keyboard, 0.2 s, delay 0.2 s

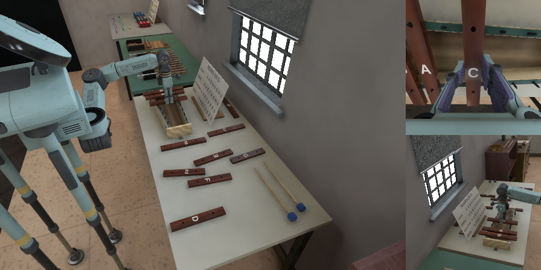R -210 715 1216, 0 100 0, 34 0 -94, 31. Base. Camera 819, -1 63 77, 100 1 0

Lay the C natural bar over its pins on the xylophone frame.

> f4 s1 x30
